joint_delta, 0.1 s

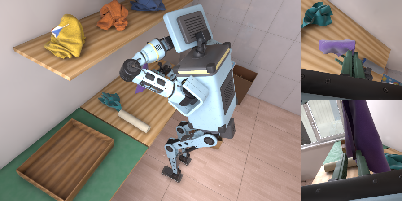R joints 35 16 -27 115 -84 50 116, 411 29 183, 14 99 9, 99 -14 1, 21. L joints 138 29 -75 131 83 -96 121, 411 61 385, 58 -14 -80, 23 -92 32, 2. Torso joints 398. Base. Camera -139 1115 1149, 31 -65 -69, -85 -51 10

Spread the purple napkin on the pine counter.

R505492491496490495504500 L500500500500500500499499 B500500500
